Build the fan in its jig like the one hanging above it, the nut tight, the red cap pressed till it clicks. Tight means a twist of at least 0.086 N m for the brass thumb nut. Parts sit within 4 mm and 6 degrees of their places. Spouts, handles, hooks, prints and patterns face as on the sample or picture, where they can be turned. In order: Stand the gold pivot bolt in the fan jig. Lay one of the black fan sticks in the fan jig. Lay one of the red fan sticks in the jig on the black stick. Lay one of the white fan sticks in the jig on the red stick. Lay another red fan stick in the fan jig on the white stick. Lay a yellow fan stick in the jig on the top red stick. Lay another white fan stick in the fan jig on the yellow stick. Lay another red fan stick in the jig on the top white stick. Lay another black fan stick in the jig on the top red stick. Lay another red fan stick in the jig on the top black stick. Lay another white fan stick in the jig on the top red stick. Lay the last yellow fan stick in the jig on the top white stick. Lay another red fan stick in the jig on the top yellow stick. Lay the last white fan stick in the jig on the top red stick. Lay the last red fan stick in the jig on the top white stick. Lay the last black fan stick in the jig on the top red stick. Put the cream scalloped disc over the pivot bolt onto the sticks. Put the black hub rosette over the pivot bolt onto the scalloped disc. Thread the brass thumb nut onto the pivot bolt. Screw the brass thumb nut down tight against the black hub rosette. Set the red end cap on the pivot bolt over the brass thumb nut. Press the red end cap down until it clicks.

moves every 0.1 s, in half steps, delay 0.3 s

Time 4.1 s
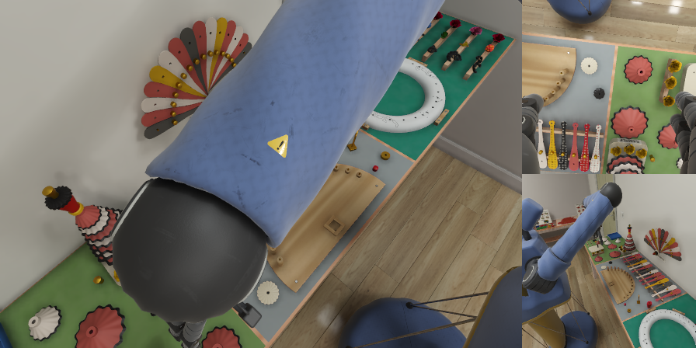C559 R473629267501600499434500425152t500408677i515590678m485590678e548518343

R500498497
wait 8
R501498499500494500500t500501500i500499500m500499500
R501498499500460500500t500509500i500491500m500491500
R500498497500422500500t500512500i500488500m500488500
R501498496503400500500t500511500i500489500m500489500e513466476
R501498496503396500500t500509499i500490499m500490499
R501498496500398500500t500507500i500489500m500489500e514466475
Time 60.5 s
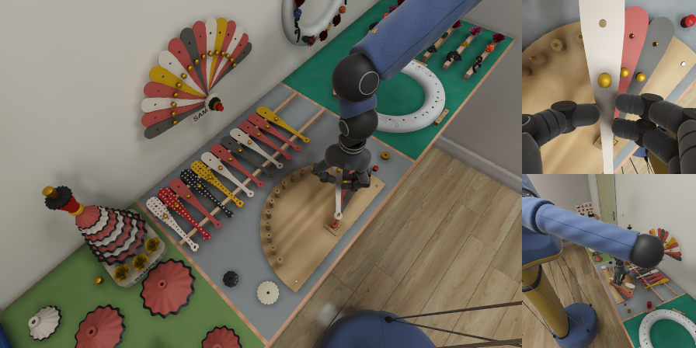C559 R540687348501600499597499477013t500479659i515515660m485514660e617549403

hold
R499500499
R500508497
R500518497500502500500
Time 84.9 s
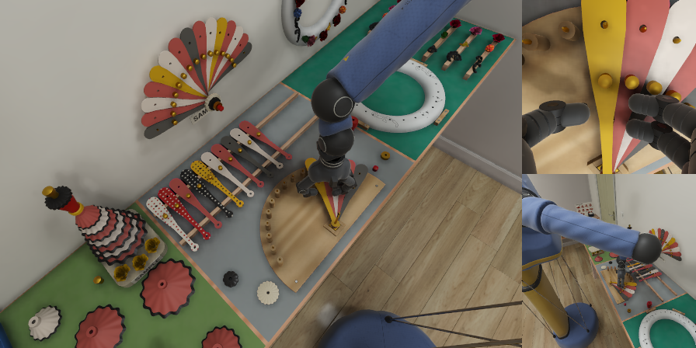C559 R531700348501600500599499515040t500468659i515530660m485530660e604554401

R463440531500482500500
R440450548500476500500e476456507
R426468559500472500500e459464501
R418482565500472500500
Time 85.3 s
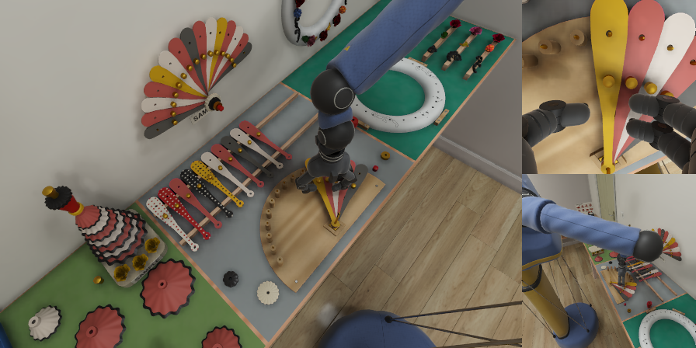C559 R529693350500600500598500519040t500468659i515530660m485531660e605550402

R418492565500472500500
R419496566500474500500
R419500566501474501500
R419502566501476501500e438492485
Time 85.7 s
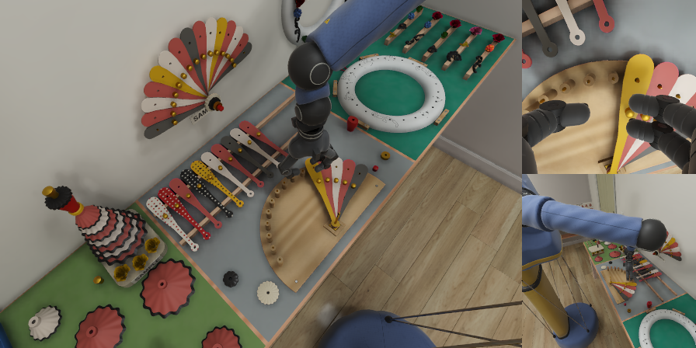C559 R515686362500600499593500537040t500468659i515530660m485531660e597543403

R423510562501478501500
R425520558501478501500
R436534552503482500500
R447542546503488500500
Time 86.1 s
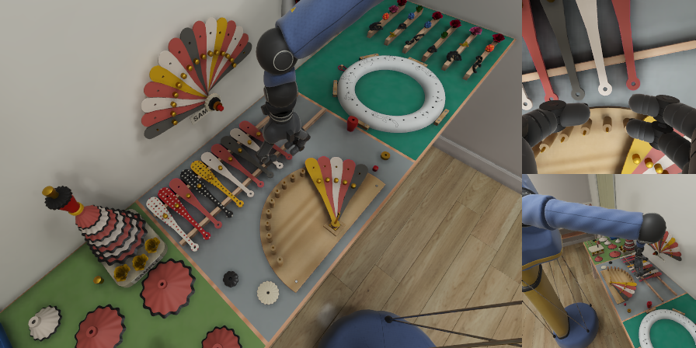C559 R498687376500600499584500554040t500468659i515530660m485531660e586541400

R462542535501492501500
R476530521503494503500
R489516508
hold
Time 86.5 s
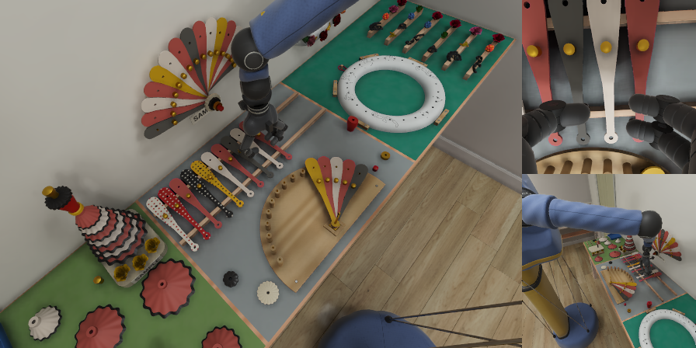C559 R484693388501600499577500564040t500468659i515530660m485531660e572544396

R501500499
hold
hold
hold
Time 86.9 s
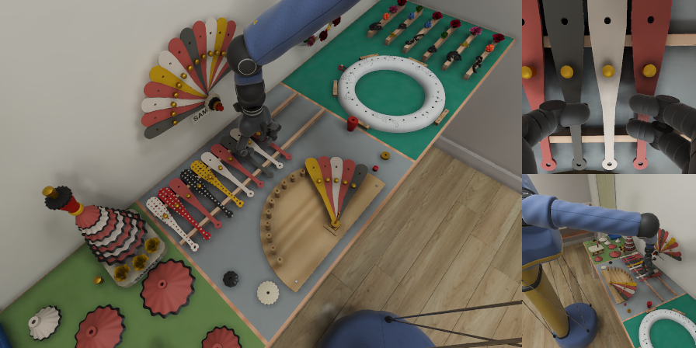C559 R481698392500600500575500566040t500468659i515530660m485531660e569547394

R496506501t500506500i500496500m500496500
R491516506i500495500m500495500
R491520506i500495500
R496516501t500503500i500495500m500495500
R499508499501500499500i500495500m500495500
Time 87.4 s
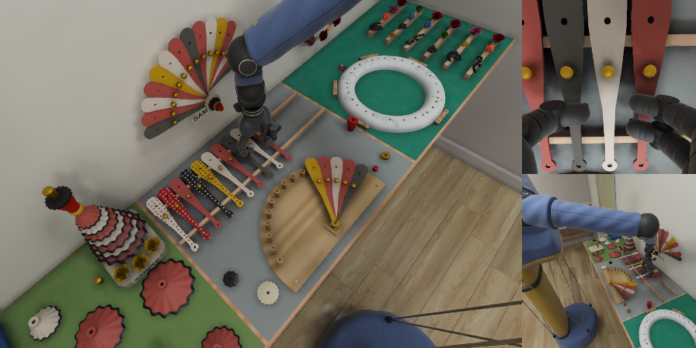C559 R480699392499600500575500566039t500469659i515530660m485530660e569547393

R500502497t500502500i500495500m500495500
Rt500502500i500495500m500495500
R501500499500500500500t500503500i500495500m500495500
Rt500503500i500495500m500495500
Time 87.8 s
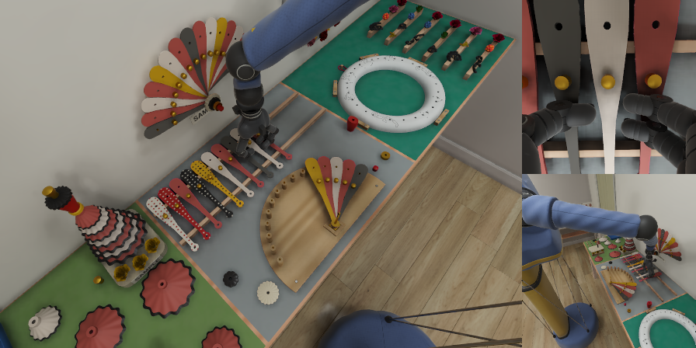C559 R479703393500600500575500566026t500475658i515523660m485524660e566550392

R501500499t500503500i500495500m500495500
Rt500504500i500495500m500495500
Rt500499500i500500499m500495500
Ri500500499m500495500
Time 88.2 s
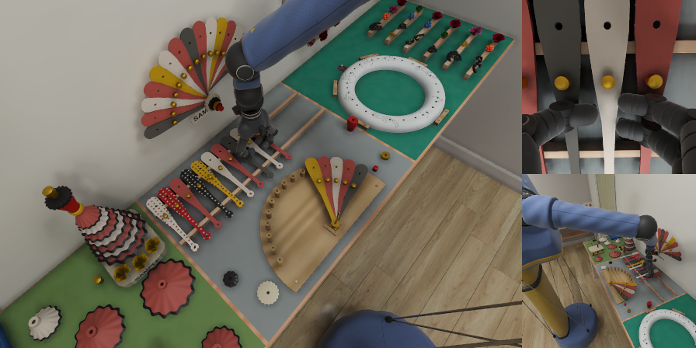C559 R479703393500600500575500566018t500478658i515518660m485518660e566550392

Rt500502499i500498499m500500499
Rt500504499i500497499m500500499
hold
hold
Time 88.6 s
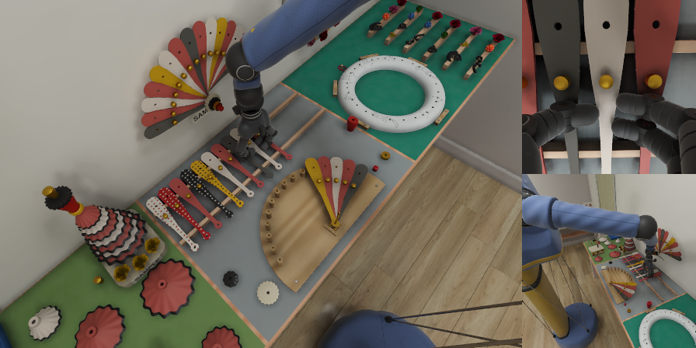C559 R479703393500600500575500566015t500478658i515516660m485513660e566550392

Rm500499500
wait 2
R504488496
R509474492
R513450485500502500500
R520430475500504500500
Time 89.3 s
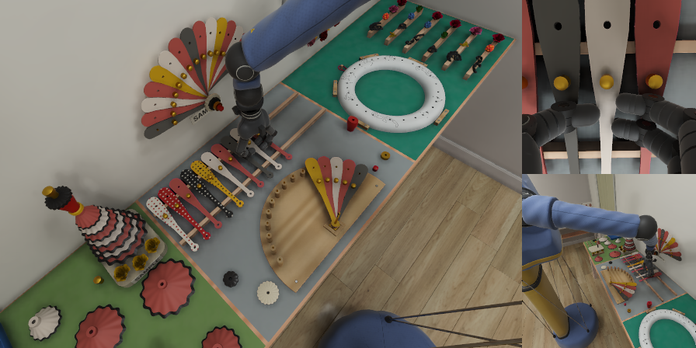C559 R479703393500600500575500566014t500479658i515516660m485514660e566550392

R527414468500508500500
R536412459499510499500
R546424447499514499500
R556446434499518499500e547476519
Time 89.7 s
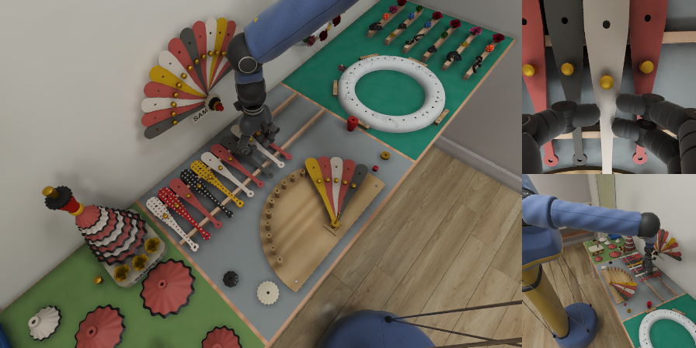C559 R482694390500600500576500565014t500479658i515516660m485514660e571544395

R564470423499518499500e542490514
R567488420499518499500
R570498417499518499500
R570500417499520499500
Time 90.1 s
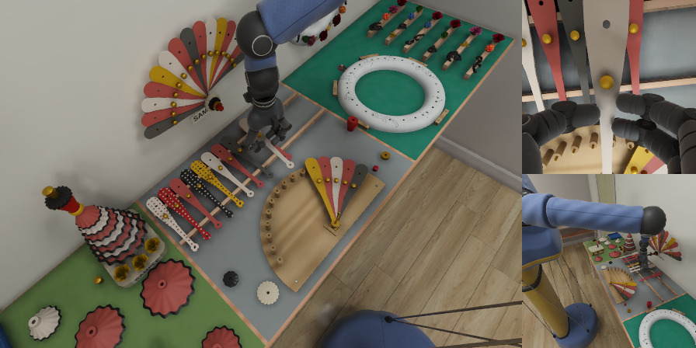C559 R491679380499600500582500557014t500479658i515516660m485514660e582536400

R568500416499520499500
R567500417500518500500e525514503
R563500424500516500500
R554502435499512499500
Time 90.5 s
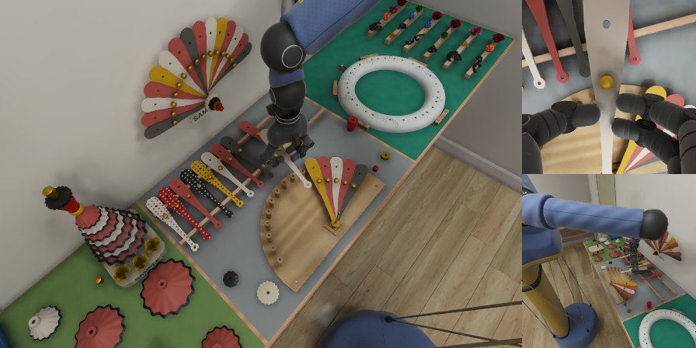C559 R505678364500600500589500546014t500479658i515516660m485514660e591538402

R540504452499508499500
R523504469
R510502485
hold
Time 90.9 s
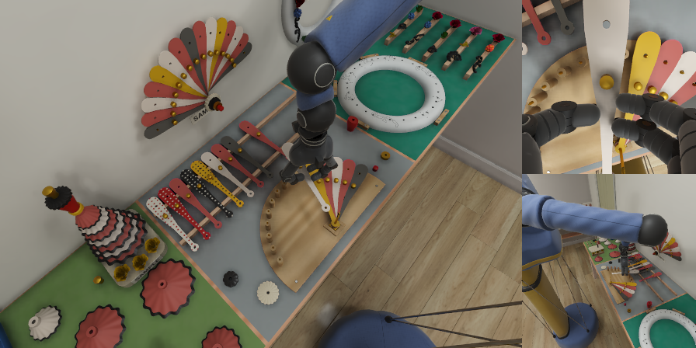C559 R518678348500600500594500535014t500479658i515516660m485514660e596541403

hold
hold
R517496506
R532496513
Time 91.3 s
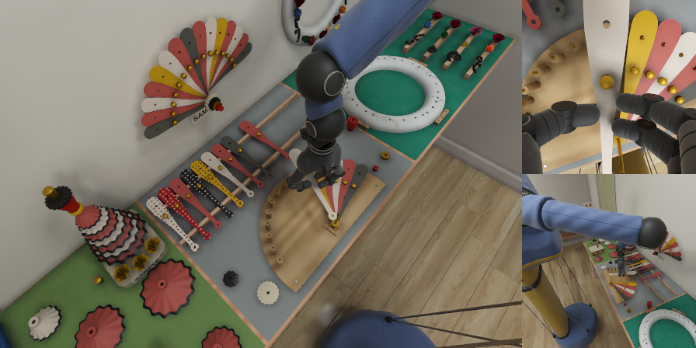C559 R521679344500600500594500534014t500479658i515516660m485514660e596542403

R528496511
R516498504
R504504499
R500512497
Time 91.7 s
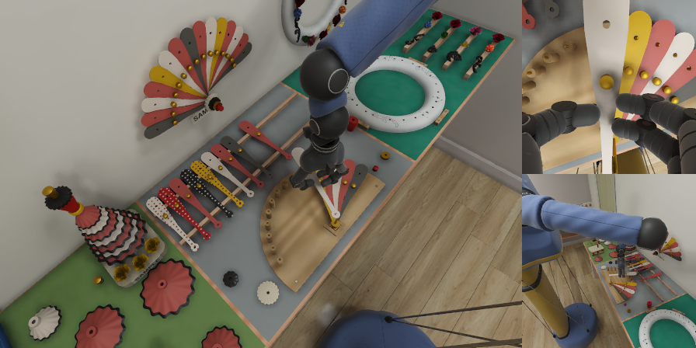C559 R524679346500600500594500534014t500479658i515516660m485514660e600542403

hold
R500502497
hold
Rt500502499i500496498
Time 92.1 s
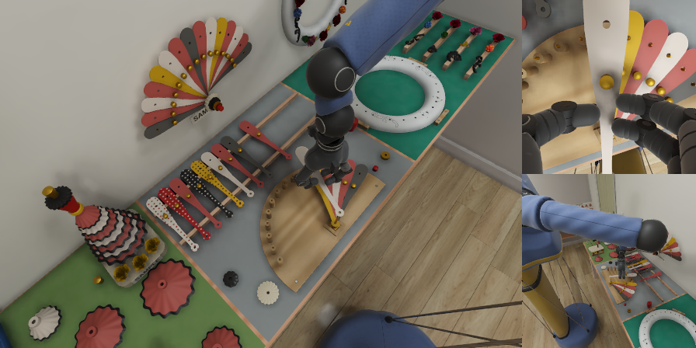C559 R526681347500600500594500534014t500479658i515516660m485514660e602542403

R500500497
R500514497
R500528497
R500532497
R500526497
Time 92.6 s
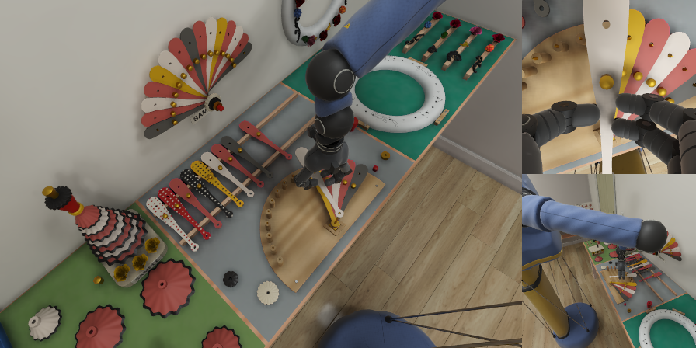C559 R526681347500600500594500534014t500479659i515516660m485514660e602543403

R500514497
hold
hold
hold
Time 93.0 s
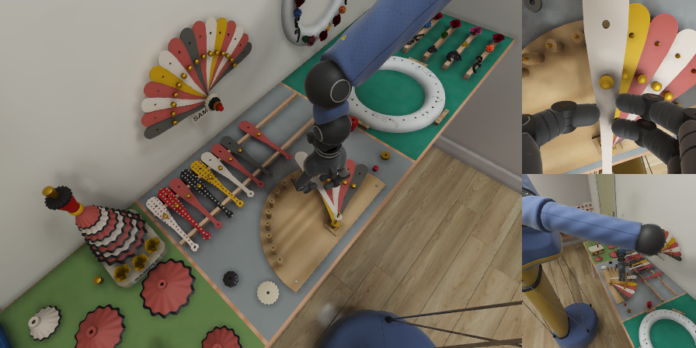C559 R526688347500600500594500534014t500479659i515516660m485514660e601547402

R500506497e497498500
R499516499499500499500e496506499
R499528499e496516496
R500536497496498499500
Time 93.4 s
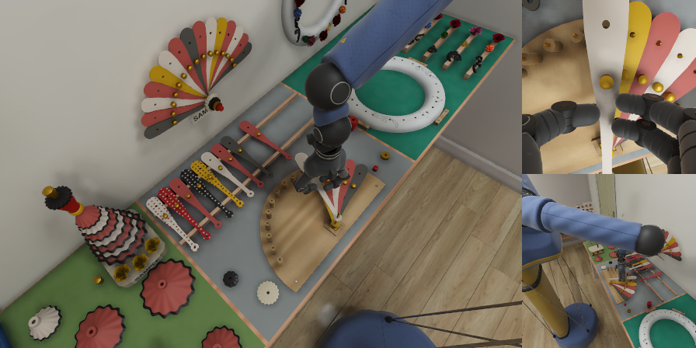C559 R526689347500600500594500534014t500479659i515516660m485514660e601547402

R500532497
R500524497
R499516499
R500510497
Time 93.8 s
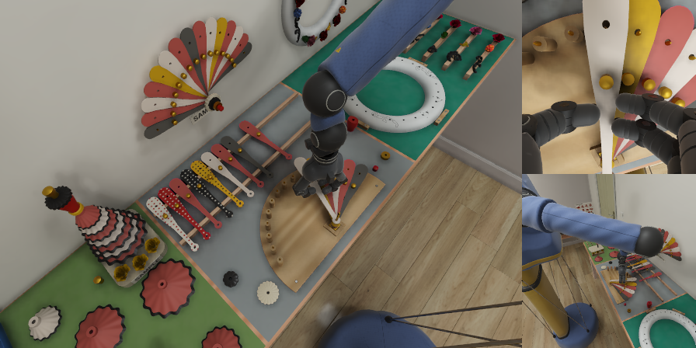C559 R526695347501600498594500535014t500479659i515516660m485514660e600550402

R500504497
hold
R500498497
hold
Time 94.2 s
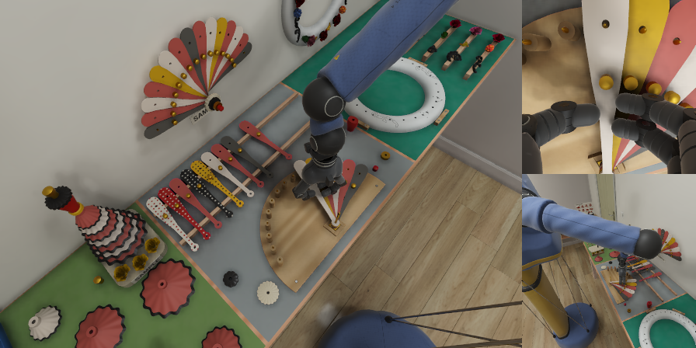C559 R526699347501600498594500535014t500479659i515516660m485514660e599553401

Ri500497499
Rt500501500i500499500m500499500
Rt500499500i500501500m500501500
Rt500497500i500502500m500502500
Rt500496500i500504500m500504500
Rt500495500i500505500m500505500
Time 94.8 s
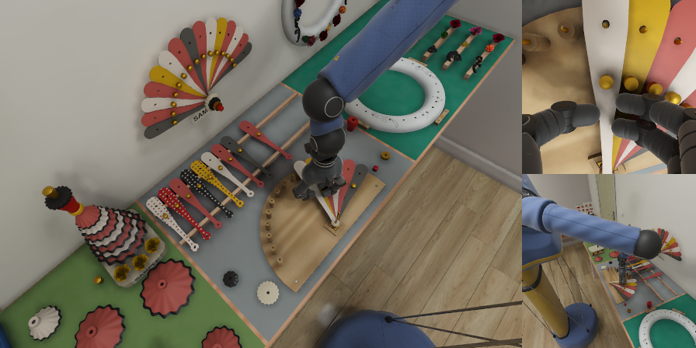C559 R526699347501600498594500535014t500479659i515516660m485514660e599553401

Rt500489500i500512500m500515500
Rt500493500i500511500
hold
hold
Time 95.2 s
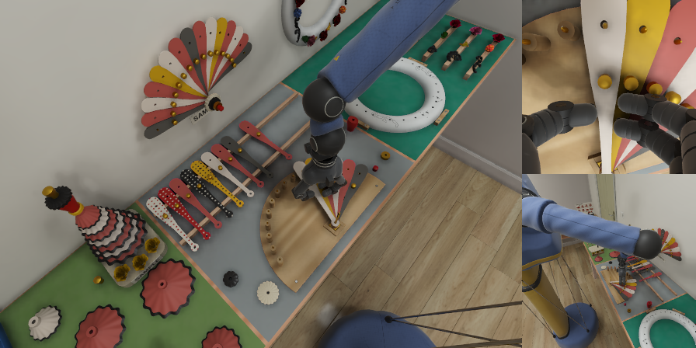C559 R526699347501600498594500535021t500475659i515519660m485517660e599553401

R500496497
R500486497
R497474500
R487454510500496500500
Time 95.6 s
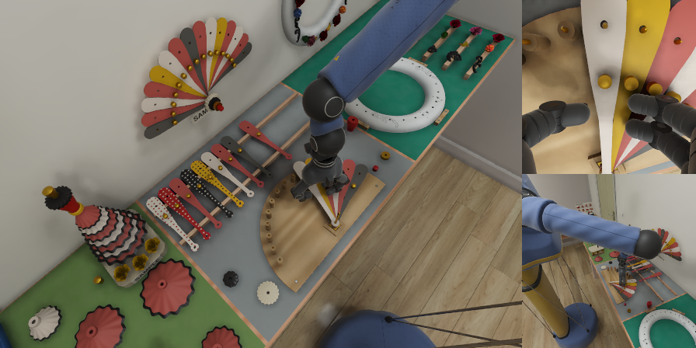C559 R526699347501600498594500535039t500468659i515530660m485530660e599553401

R474442522500490500500
R459446546501486499500
R449462568501482499500
R443478582503482500500e480468503
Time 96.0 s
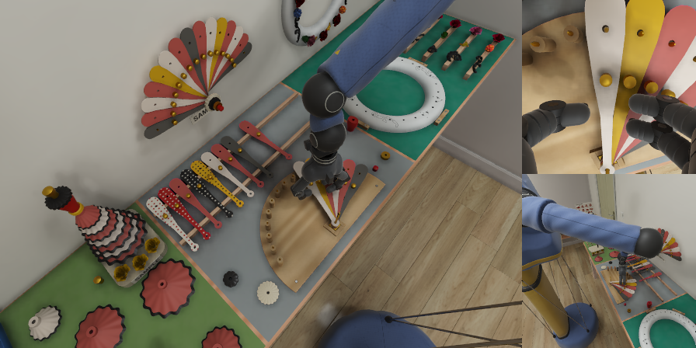C559 R525694348501600498593500536040t500468659i515530660m485530660e600550402

R443490587501482501500e477476500
R444496586501482501500
R446498587501482501500
R447500586503484500500
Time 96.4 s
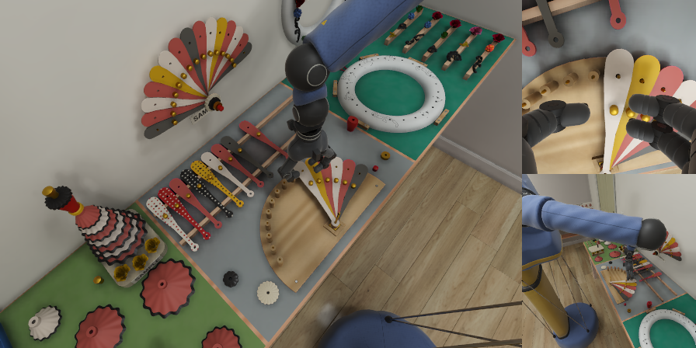C559 R515686361501600498589500546040t500468659i515530660m485530660e597542403

R447506583503484500500
R446516576503486503500
R449528570503488503500
R453538558503490500500
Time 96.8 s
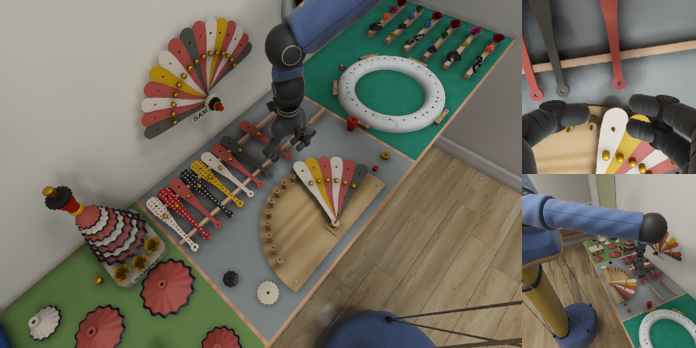C559 R504687380501600499582500557040t500468659i515530660m485530660e591540402

R460542545503494500500
R472534528
R483522514503498503500
R493510504
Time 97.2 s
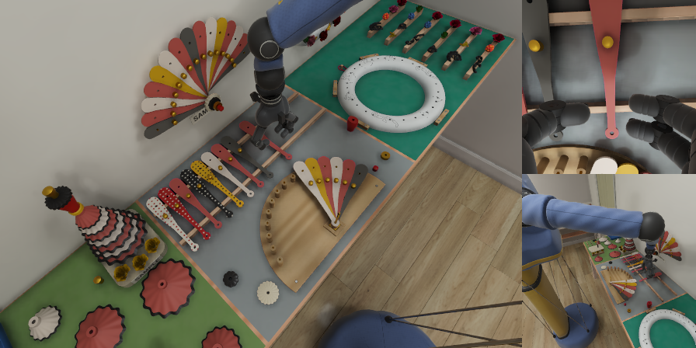C559 R493692395501600499576500565040t500468659i515530660m485530660e581542399

hold
hold
hold
R496506501t500506500i500496500m500496500
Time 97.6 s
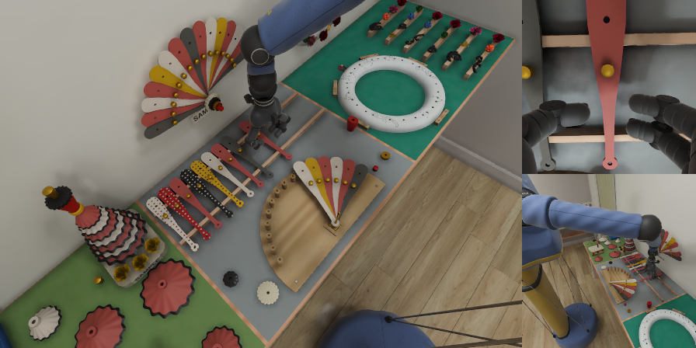C559 R489698400500600500575500566040t500468659i515530660m485530660e576546396

R491516506500498500500t500507500i500495500m500495500
R493520504i500495500m500495500
R496514501t500503500i500495500m500495500e480512491
R500508500i500495500m500495500
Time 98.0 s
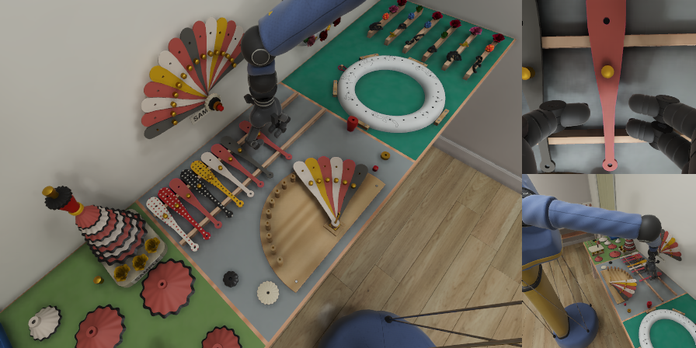C559 R488699400500600500575500566038t500469659i515530660m485530660e576547396

R501502499t500502500i500495500m500495500
Rt500503500i500495500m500495500
R500498497t500503500i500495500m500495500
Rt500504500i500495500m500495500
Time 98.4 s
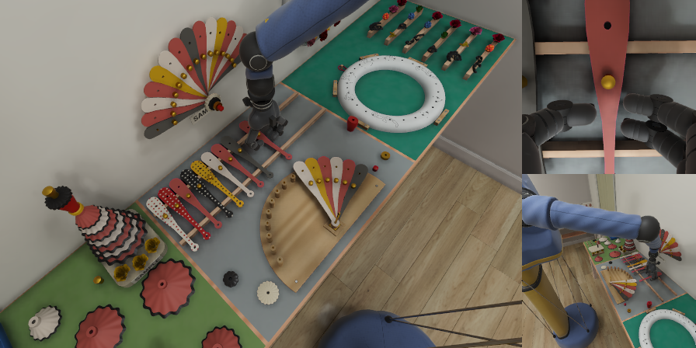C559 R487703401500600500575500567026t500475659i515523660m485524660e573549395

Rt500504500i500495500m500495500
R500496497t500504500i500499500m500495500
Rt500499499m500495500
Rt500501499i500498499m500499500
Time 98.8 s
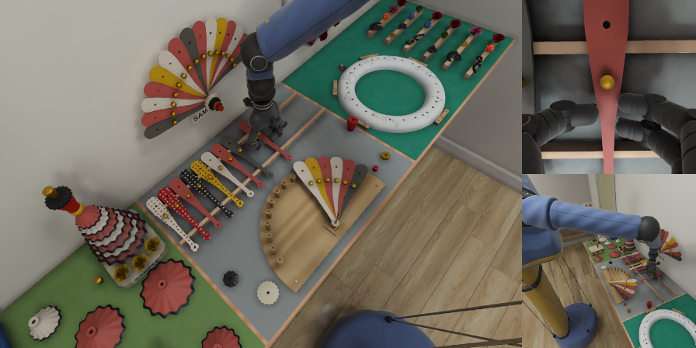C559 R487703401500600500575500567017t500478659i515518660m485518660e573549395

Rt500503498i500497499m500499499
hold
Ri500497499m500499499
hold
